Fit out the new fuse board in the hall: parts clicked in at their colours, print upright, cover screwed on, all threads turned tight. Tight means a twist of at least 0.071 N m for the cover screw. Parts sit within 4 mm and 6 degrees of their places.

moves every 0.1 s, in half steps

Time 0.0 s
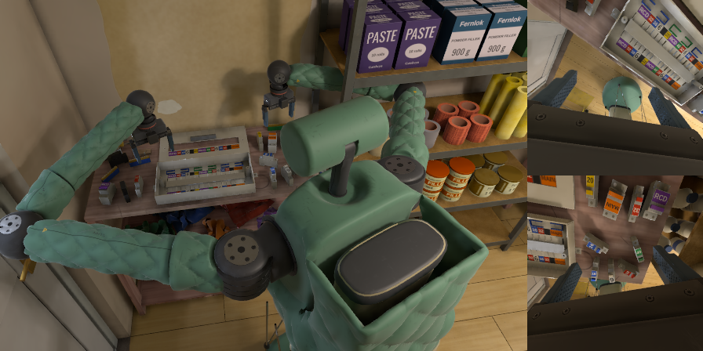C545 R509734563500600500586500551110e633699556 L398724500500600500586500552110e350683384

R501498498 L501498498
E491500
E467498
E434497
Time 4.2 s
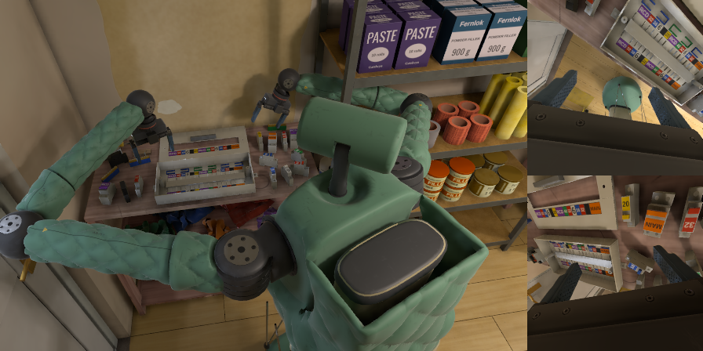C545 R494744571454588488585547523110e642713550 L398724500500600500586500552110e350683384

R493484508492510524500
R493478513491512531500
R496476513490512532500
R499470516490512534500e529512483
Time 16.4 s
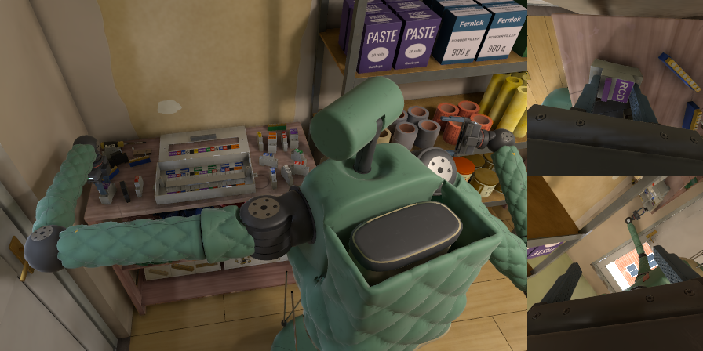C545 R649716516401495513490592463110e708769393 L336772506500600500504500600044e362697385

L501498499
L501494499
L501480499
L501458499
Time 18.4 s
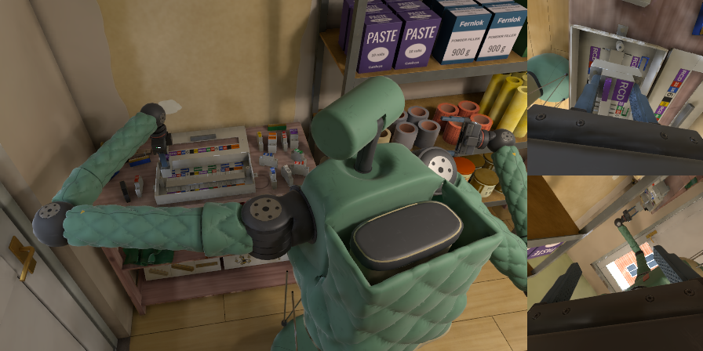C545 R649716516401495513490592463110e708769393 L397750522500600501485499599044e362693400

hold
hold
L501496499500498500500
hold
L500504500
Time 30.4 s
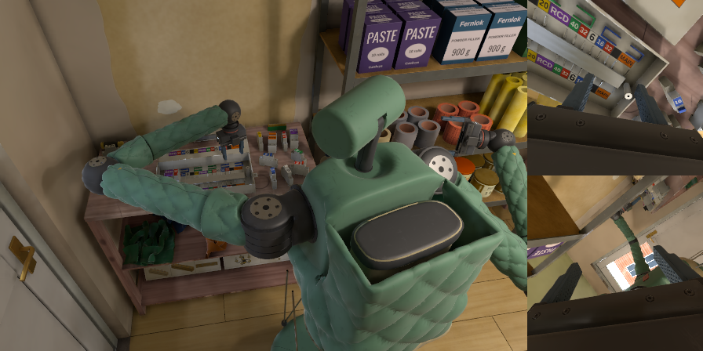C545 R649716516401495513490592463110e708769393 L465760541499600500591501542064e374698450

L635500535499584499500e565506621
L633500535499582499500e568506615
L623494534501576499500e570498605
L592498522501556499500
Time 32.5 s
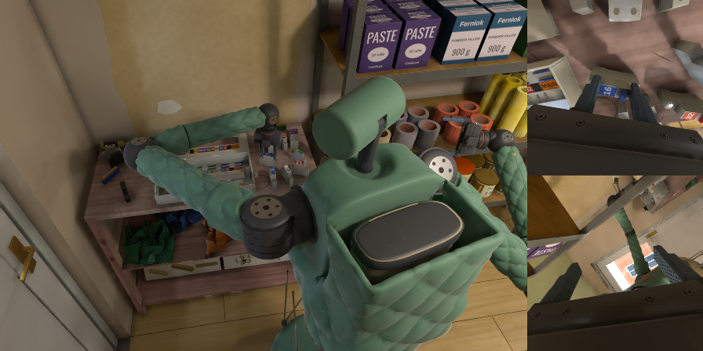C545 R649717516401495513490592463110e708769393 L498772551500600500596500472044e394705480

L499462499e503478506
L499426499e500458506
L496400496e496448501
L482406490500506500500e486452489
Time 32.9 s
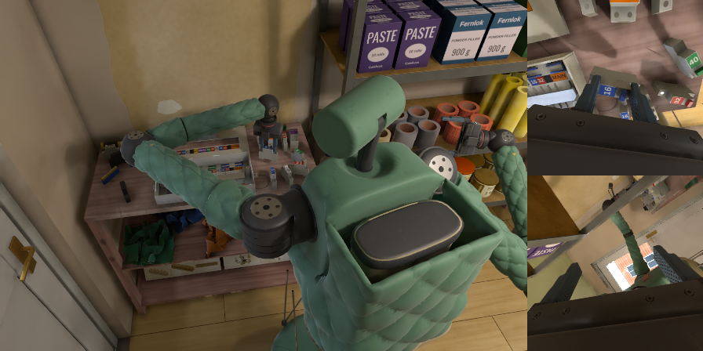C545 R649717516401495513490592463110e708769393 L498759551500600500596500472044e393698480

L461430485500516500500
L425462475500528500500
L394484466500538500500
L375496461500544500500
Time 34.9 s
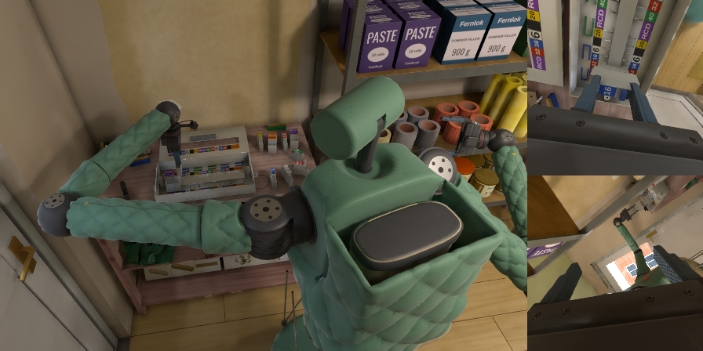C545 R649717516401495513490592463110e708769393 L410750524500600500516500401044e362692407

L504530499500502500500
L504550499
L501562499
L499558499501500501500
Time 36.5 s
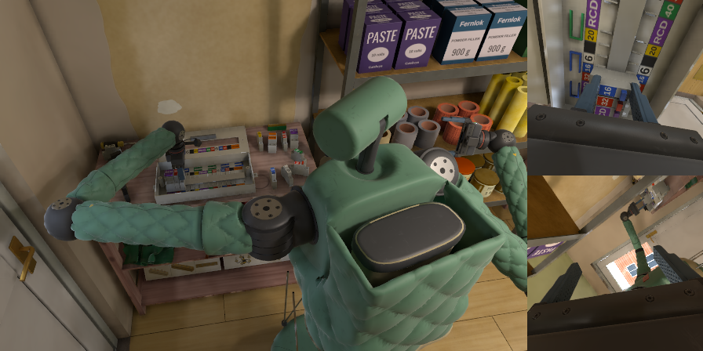C545 R649717516401495513490592463110e708769394 L409771524499600500515500401044e363698409

hold
L500526497
L500514497e500500500
L500502497500500497511e500496500
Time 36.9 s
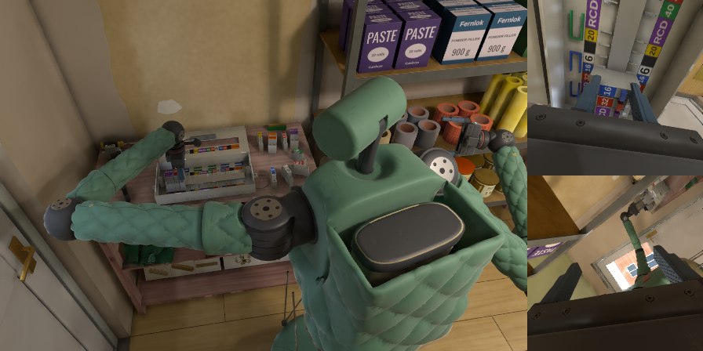C545 R649717516401495513490592463110e709769394 L409771524499600500515500401044e363698409

L500500497e500496500
L501498496
L503492494
L503490494
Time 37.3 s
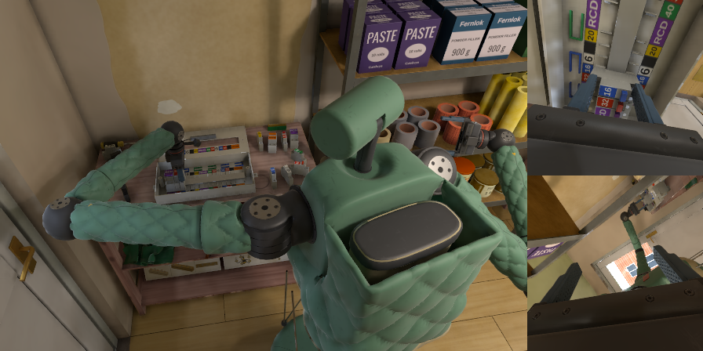C545 R649716516401495513490592463110e708769393 L409771524500600500515500401055e363698408

L503476497
L499460501
L487448507500492500500
L470444515500482500509
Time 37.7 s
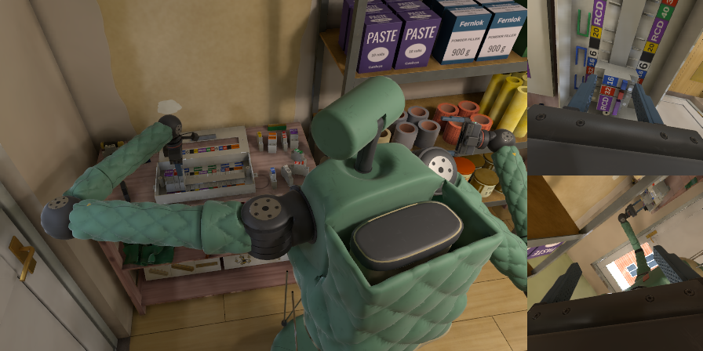C545 R649716516401495513490592463110e708769393 L408763525500600500519500402055e363696408

L437462531500462500500
L406486544500442500500e503494523
L384498555500430500500e503496525
L374498560501424501500e505500540
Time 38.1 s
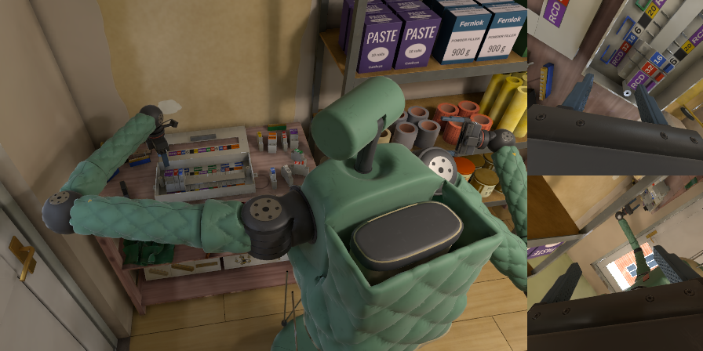C545 R649717516401495513490592463110e708769393 L387760535501600500558500418064e363694411

L369498561501422501500e507504544
L371496562501422501500e509504555
L371496562501422501500e512504567
L371498562501420501500e515502572
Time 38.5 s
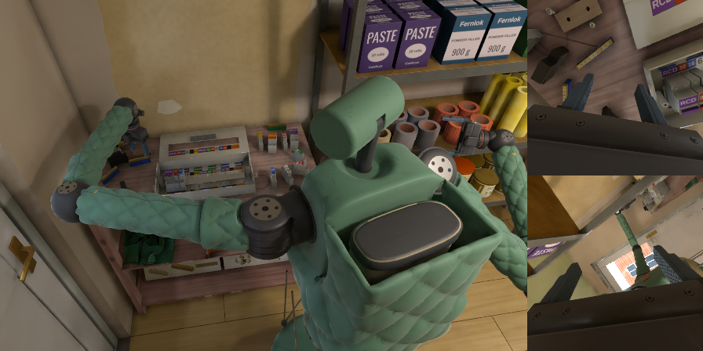C545 R649716516401495513490592463110e708769393 L360760548501600500592499462064e365694421

Re503500506 L369498564501420501500
L371496562501422501500
L375492561501424501500
L384500555500428503500
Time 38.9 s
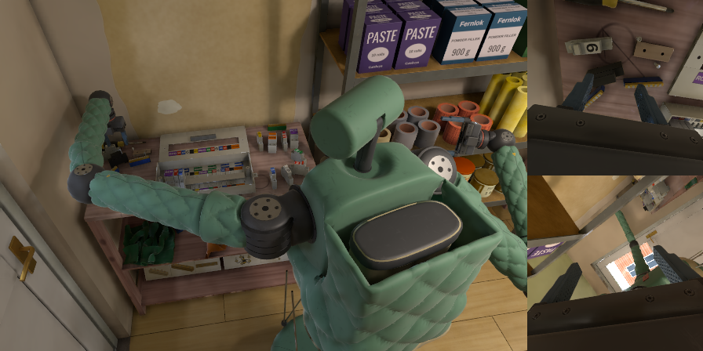C545 R649717516401495513490592463110e708769393 L334760561501600500599499517064e369694438

L412498542501446504500
L445498526501464504500
L473496510
L494496503501496501500
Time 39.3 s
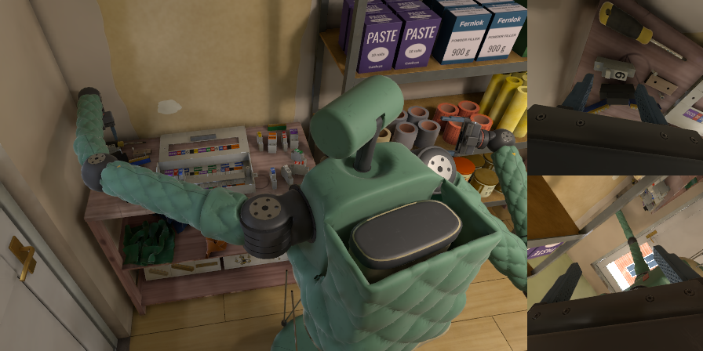C545 R649716516401495513490592463110e708769393 L323760567500600501592500538064e374696450

L500496497
hold
L501500499
L501514499499498501500
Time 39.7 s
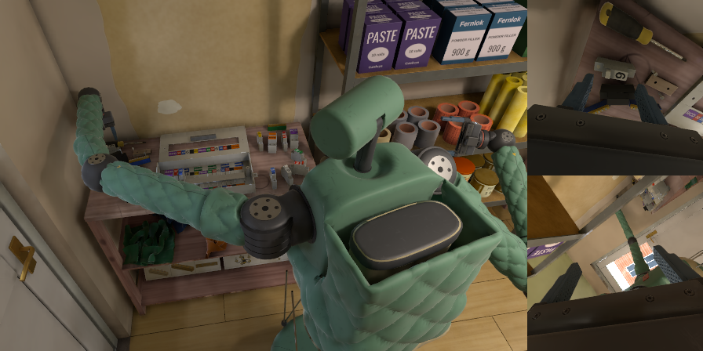C545 R649716516401495513490592463110e708769393 L323761567500600501592500538064e374696451

L501530499497496500500
L503546497
L501552496500498500493
L500538497
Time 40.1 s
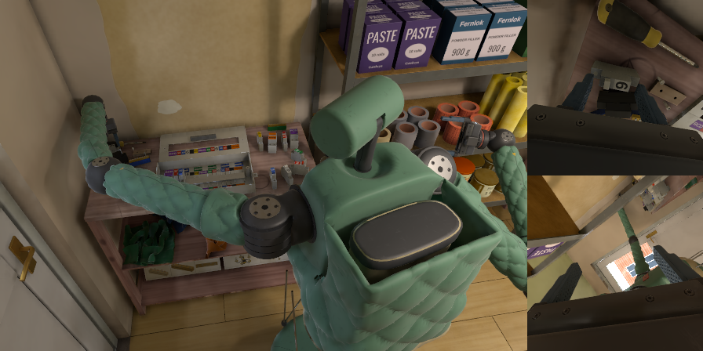C545 R649716516401495513490592463110e708769393 L323771566500600500592500540064e375700452

L501518499500500500468
L501504499
L503498497
hold
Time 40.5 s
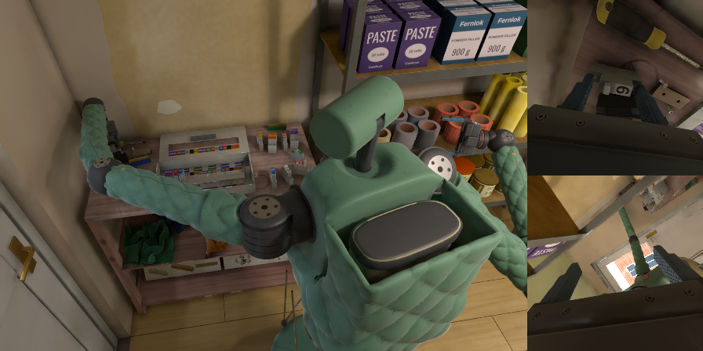C545 R649716516401495513490592463110e708769393 L323773566500600500592500540062e376702452

hold
hold
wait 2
L501494499
L501478499
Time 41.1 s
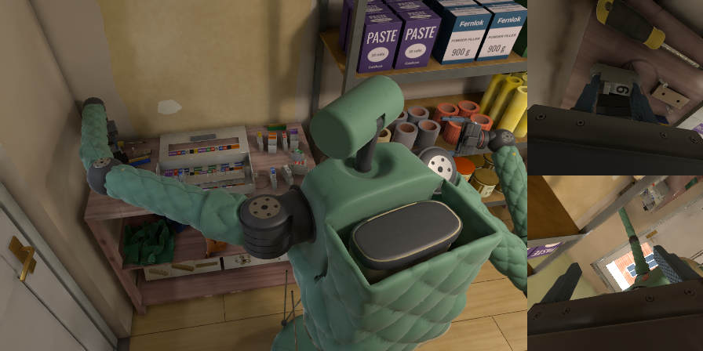C545 R649716516401495513490592463110e708769393 L323772566500600499592500540044e376702452

L501454499
L503418497e500466506
L507392496501498501500e496454499
L526402486501490501500e487456481
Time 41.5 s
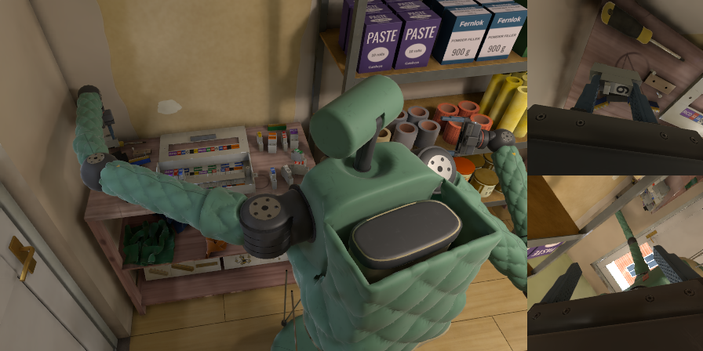C545 R649716516401495513490592463110e708769393 L324756566499600500591501541044e374695450

L551434475500480500500
L585468458499466499500
L612486449500454497500
L626498440501448499500
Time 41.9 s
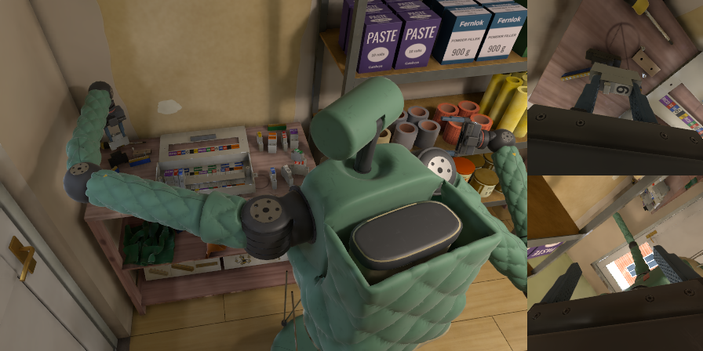C545 R649716516401495513490592463110e708770393 L342750558499600500577501563044e368691436

L634496439501444499500e478498426
L636498439500444497500
L638498440500444497500
L635498440499446499500
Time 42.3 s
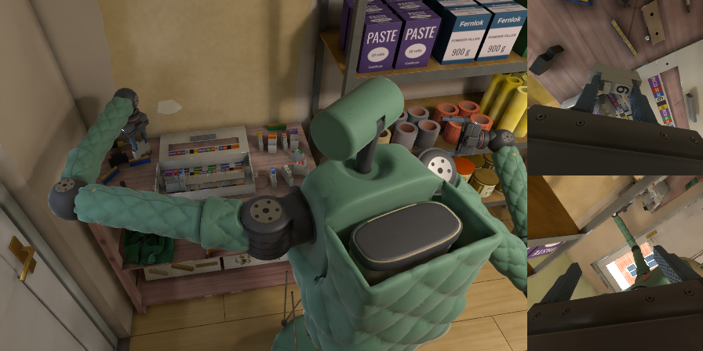C545 R649716516401495513490592463110e708770393 L370750545499600500547500588044e364691420

L636496439499446499500
L636498439500444497500e495496469
L634500439500446497500
L631498439500446497500
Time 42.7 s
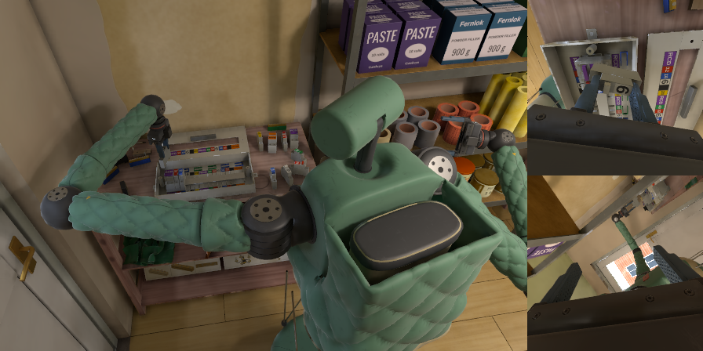C545 R649716516401495513490592463110e708769393 L397750533499600500509500600044e363691412

L622498445499450499500
L594498458499462499500
L560500472499476499500
L530500485
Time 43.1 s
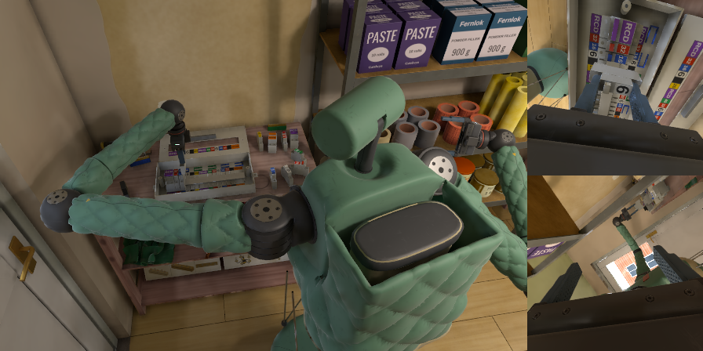C545 R649717516401495513490592463110e708769393 L414750525500600499485501599044e363692410

L510498493500496500500
hold
hold
hold
hold
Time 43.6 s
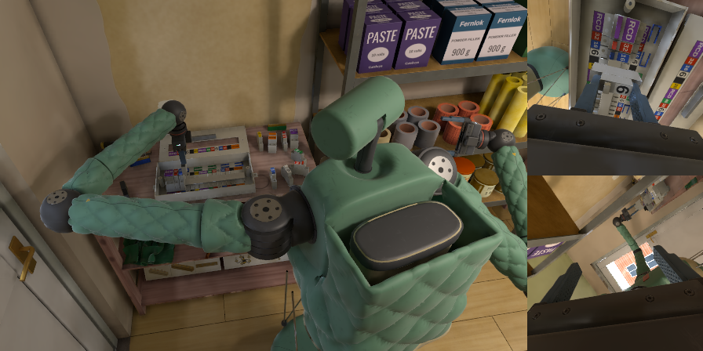C545 R649716516401495513490592463110e708769393 L414750525500600499485501599044e363692410

L501512499501500499500
L501530499
L501552499501500499500e501516504
L500564500e501516507
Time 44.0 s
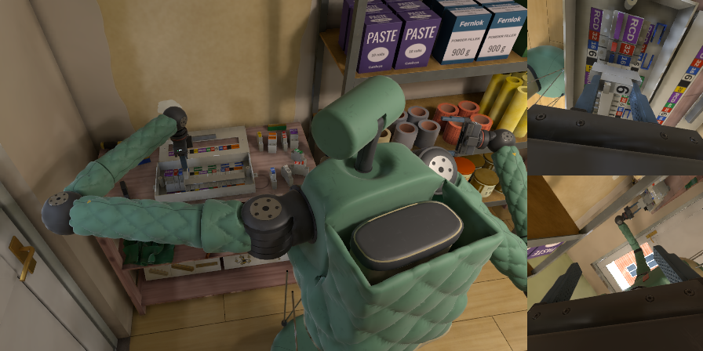C545 R649716516401495513490592463110e708769393 L415758525501600500485500599044e363694410

L497560497
L497548497
L497532497
L499522496
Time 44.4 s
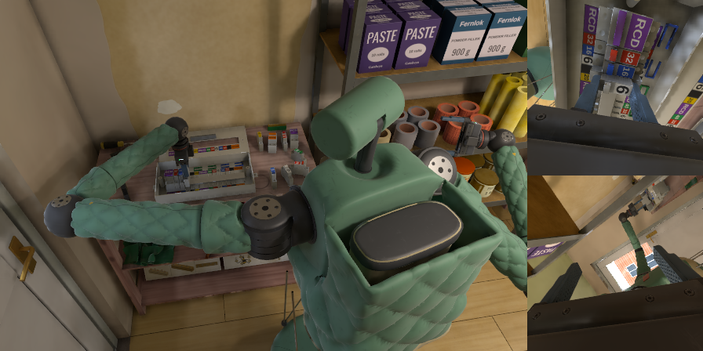C545 R649716516401495513490592463110e708769393 L414768525501600500485500599044e363697410

L499518499
L500516500
L500516500
L501518499
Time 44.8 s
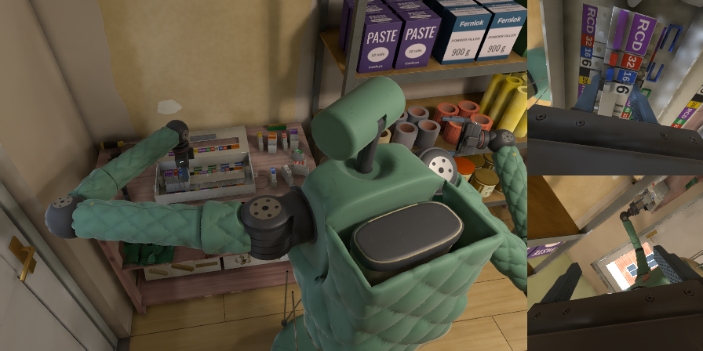C545 R649716516401495513490592463110e708769393 L414771525500600500485500599044e363699411

L501524499
L501526499
hold
hold
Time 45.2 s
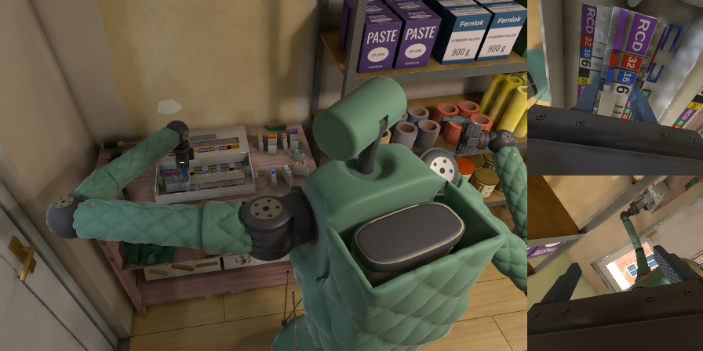C545 R649717516401495513490592463110e708769394 L414772525500600500484500599044e363699411

hold
L501514499
L501502499501500499511
L501500499
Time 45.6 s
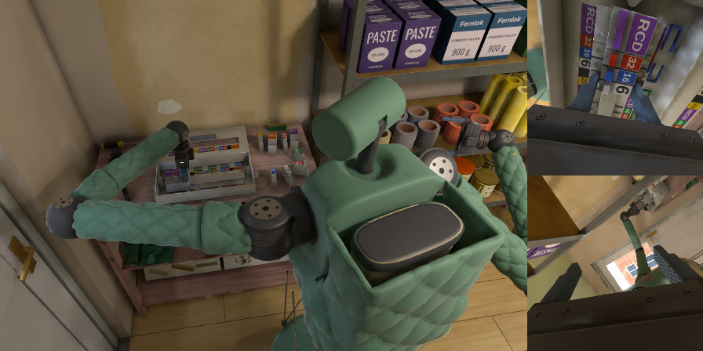C545 R649717516401495513490592463110e709769394 L414772525500600500484500599055e363699411

hold
hold
L503490494
L501476496e500488503
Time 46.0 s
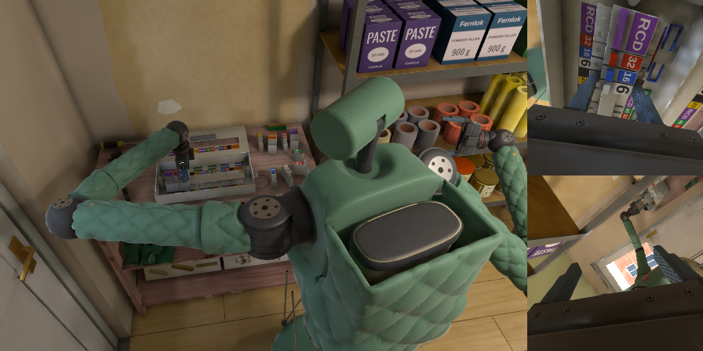C545 R649716516401495513490592463110e708769393 L414771525501600500484500599055e363699411

L497460497e500482503
L489444497e499480496
L472444491500496500509e497484483
L438460482500492500500e495486460
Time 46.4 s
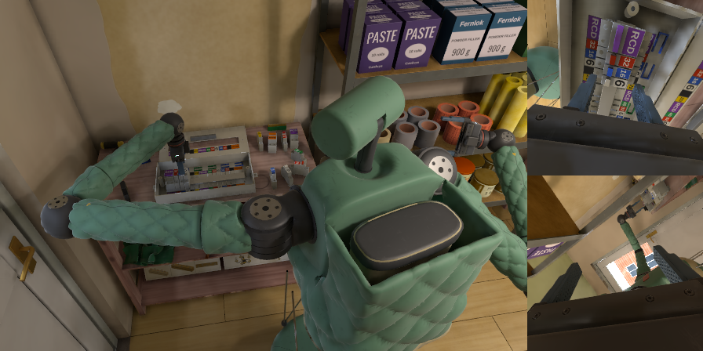C545 R649716516401495513490592463110e708769393 L410761524501600501483500598055e363695408

L406484472500488500500e495490446
L380496463500484500500e496496436
L370498462500484500500e498498435
L363498461500482500500e499494439
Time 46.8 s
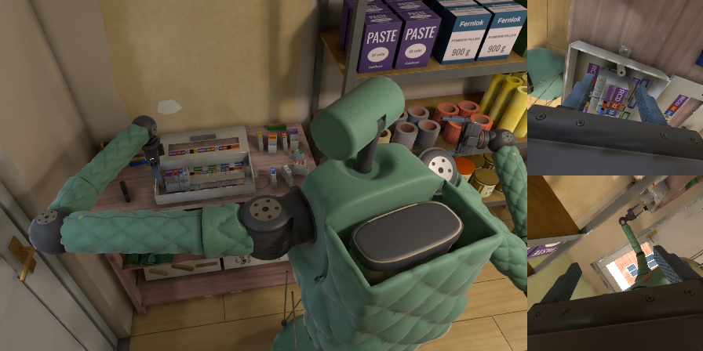C545 R649716516401495513490592463110e708769393 L384760517501600500472500596064e362694395

L365498462501482501500
L372496463500484503500
L382498465499486501500
L410498474500488500500
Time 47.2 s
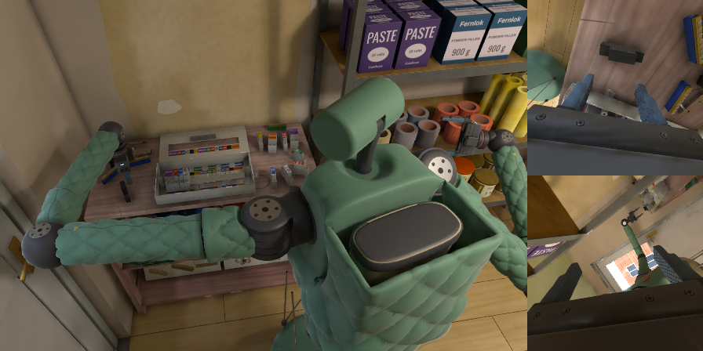C545 R649716516401495513490592463110e708769393 L358761510501600500461500592064e362693385

L441496482501492501500
L477496491
hold
L503496500
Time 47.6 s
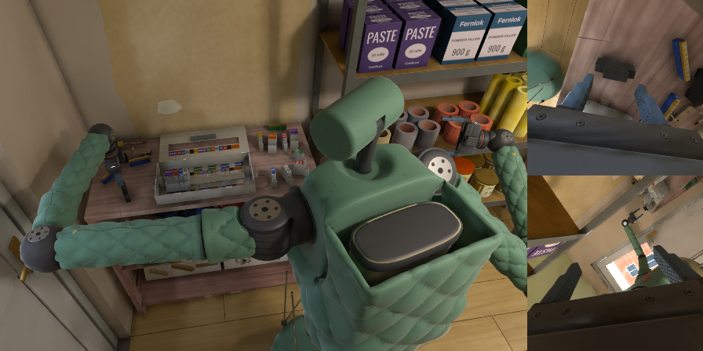C545 R649716516401495513490592463110e708769394 L353760508500600501459499591064e362694382

L503496500
L503498500
L507512501499498501500
L508528503
L507546504e498506521
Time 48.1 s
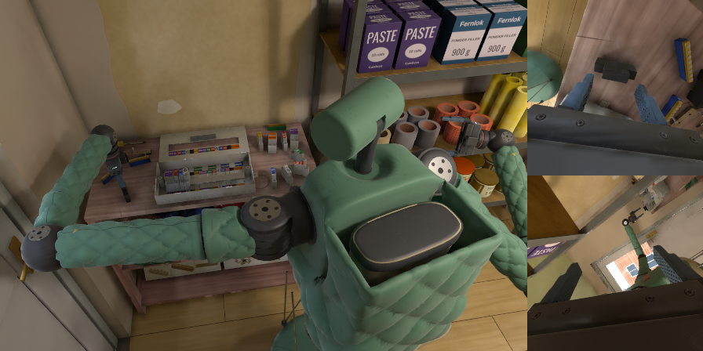C545 R649716516401495513490592463110e708769394 L353764508500600500458500591064e362694383

L504552501500500500493
L503538500
L503518497500500500468
hold
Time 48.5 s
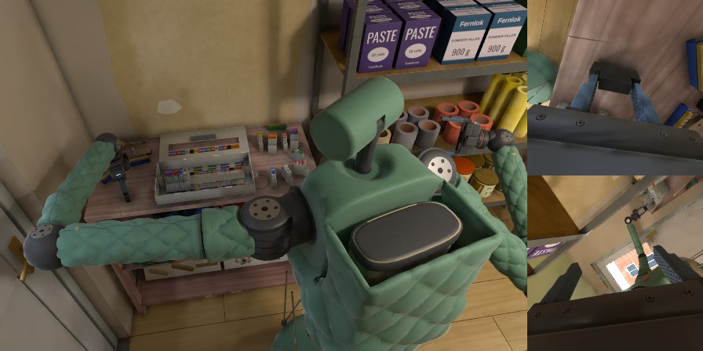C545 R648716516401495513491592463110e708769394 L354772509500600500458500591044e362695385

L503498497
hold
L501496499
L501480499
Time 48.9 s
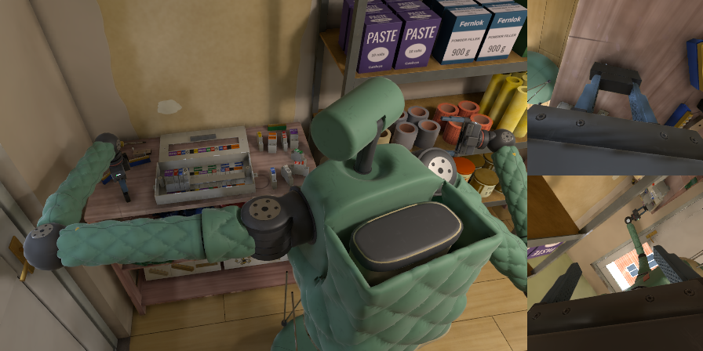C545 R649716516401495513490592463110e708769393 L354772509500600500458500591044e362696385

L501456499
L503420500
L507396501
L527406504499502501500
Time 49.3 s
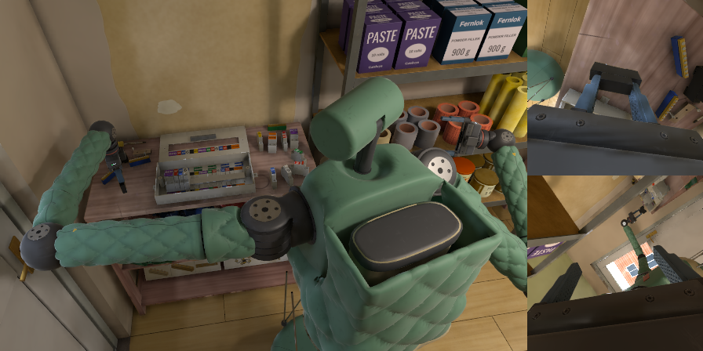C545 R649716516401495513490592463110e708769393 L354756509500600500458500591044e362693383

L551432512499506501500e498484516
L585466521500510500500e498490527
L613486529500514500500e497492537
L633498532500516500500
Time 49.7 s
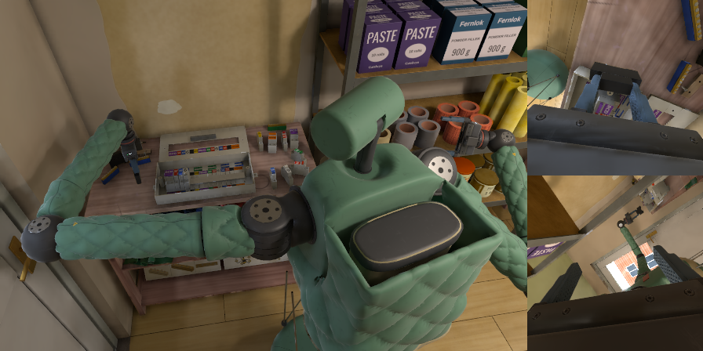C545 R649716516401495513490592463110e708769393 L373750514499600500466500594044e362691388

L635496532500516500500
L640496534500516497500
L640498534500516497500e502504574
L631498531500516500500e504502575
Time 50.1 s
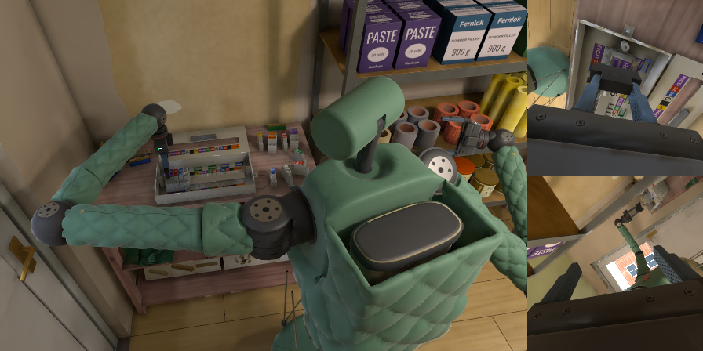C545 R649716516401495513490592463110e708769393 L401750521500600500477500597044e362692400

L624496529500514500500e505496576
L595496522500510500500
L561496513500508500500
L530496505
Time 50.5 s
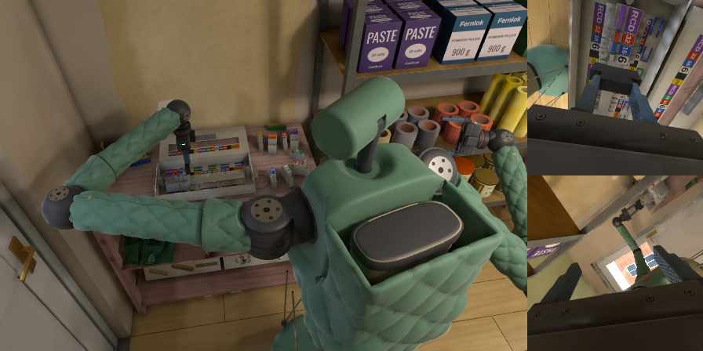C545 R649717516401495513490592463110e708769393 L419750526499600500484500599044e363691412

hold
hold
hold
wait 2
L499498499
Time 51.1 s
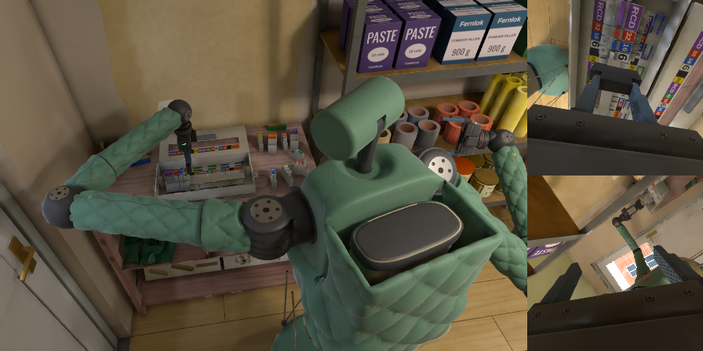C545 R649717516401495513490592463110e708769393 L419750526499600500484500599044e363691413

hold
hold
L500498497
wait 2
L500514497500500497500
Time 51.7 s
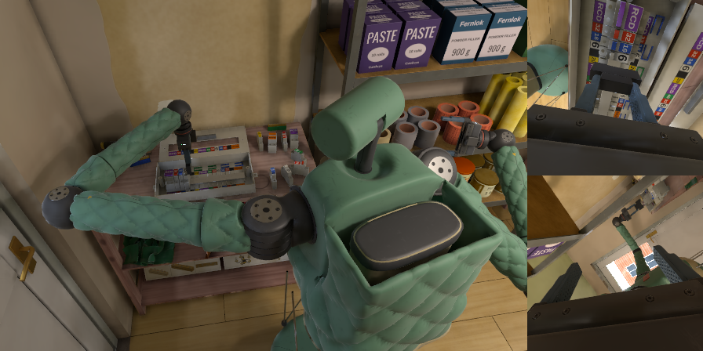C545 R649717516401495513490592463110e708769393 L419750526499600500484500599044e363691413

L501532496
L501552496501500499500
L499562499
L497560497
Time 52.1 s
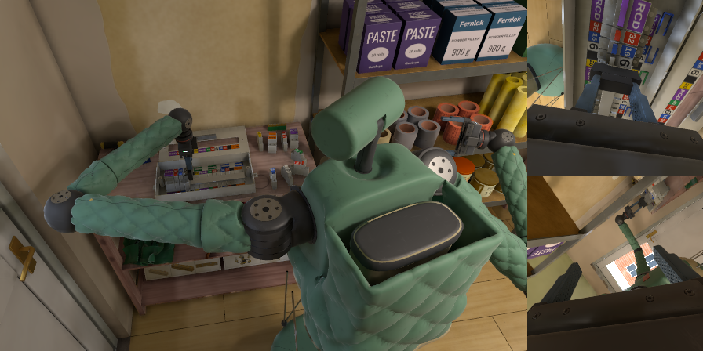C545 R649717516401495513490592463110e708769393 L419760525501600500484500599044e363695413

L497548497
L499536499e500508503
L499524499
L500518497
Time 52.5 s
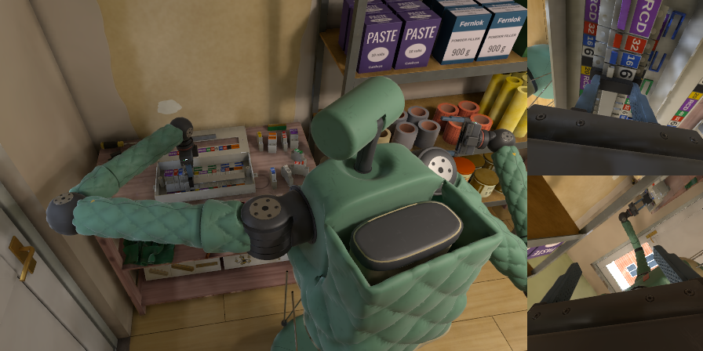C545 R649716516401495513490592463110e708769393 L418769525501600500484500599044e363698413

L500516497
L500516497
L500520497
L500524497
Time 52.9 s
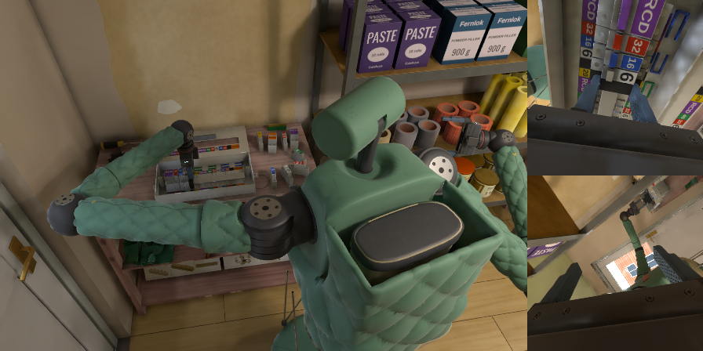C545 R649717516401495513490592463110e708769393 L418771525500600500484500599044e363699413

L500528497
L500530497
hold
hold
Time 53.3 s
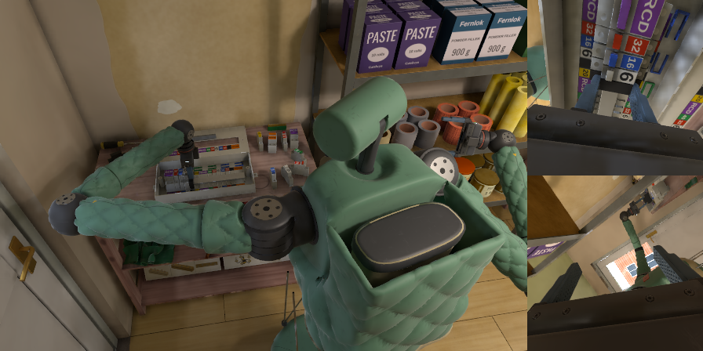C545 R649717516401495513490592463110e708769394 L418771525500600500484500599044e364699414

L499516496
L499504496500500497511
L499502496
hold
